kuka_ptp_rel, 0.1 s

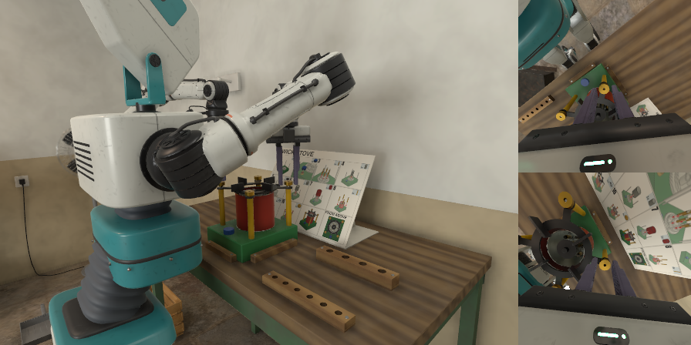R joints 118 16 -105 84 -62 87 13, 467 -46 199, 0 0 -100, 78 -63 0, 35. L joints 130 34 -102 120 124 -84 54, 322 106 216, 0 0 -100, 45 89 0, 35. Torso joints 319. Base. Camera -178 -694 398, 62 76 -18, 77 -64 -3

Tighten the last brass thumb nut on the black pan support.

R: PTP_REL {A1 -1.04, A2 0.14, A3 1.55, A4 0.11, A5 -1.22, A6 1.05, A7 -10.50}
L: PTP_REL {A1 0.21, A2 -0.14, A3 -1.04, A4 0.83, A5 -0.58, A6 1.15, A7 4.43}
